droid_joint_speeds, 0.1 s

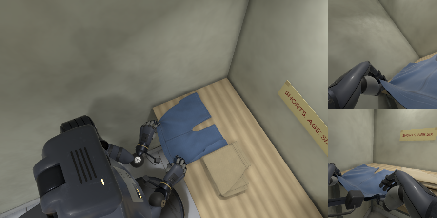R joints -35 0 -33 112 -46 -11 66, 320 65 831, 40 60 -70, 90 -11 42, 25, tips 15 26 124, 21 68 126, 4 65 125, -13 66 122, -28 69 109. L joints -20 31 -44 106 -89 -85 118, 363 275 830, 73 39 -55, -41 -39 -82, 0, tips 15 -39 125, 21 -52 126, 2 -47 125, -12 -47 122, -27 -49 110. Torso joints 754. Base. Camera 204 -183 1916, 19 42 -89, 82 -56 -9

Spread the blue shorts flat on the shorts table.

[0.00, 0.00, 0.00, 0.00, 0.00, 0.00, 0.00, 0.71, 0.005, 0.012, 0.003, 0.000, 0.000, 0.000, 0.000, 0.000, 0.000, 0.000, 0.000, 0.000, 0.000, 0.000, 0.000, 0.00, 0.00, 0.00, 0.00, 0.00, 0.00, 0.00, 1.00, 0.000, 0.000, 0.000, 0.000, 0.000, 0.000, 0.000, 0.000, 0.000, 0.000, 0.000, 0.000, 0.000, 0.000, 0.000, 0.000, 0.000, 0.000, 0.00]
